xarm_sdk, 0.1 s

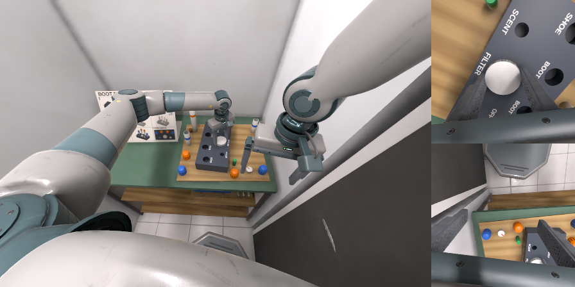R 354 -74 327, 0 0 -100, 0 100 0, 128. L 641 126 88, 0 -1 -100, -73 68 -1, 62. Camera 129 21 707, 61 16 -78, 26 -97 0
right.set_servo_cartesian([353.6, -74.3, 327.4, -180.0, -0.2, -180.0])
right.set_gripper_position(850)
left.set_servo_cartesian([640.8, 125.5, 88.5, -179.5, -0.4, -132.8])
left.set_gripper_position(410)

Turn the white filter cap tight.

right.set_servo_cartesian([353.3, -74.3, 327.4, -180.0, -0.1, -180.0])
left.set_servo_cartesian([640.3, 124.9, 88.4, -179.2, -1.2, -145.3])
left.set_gripper_position(372)
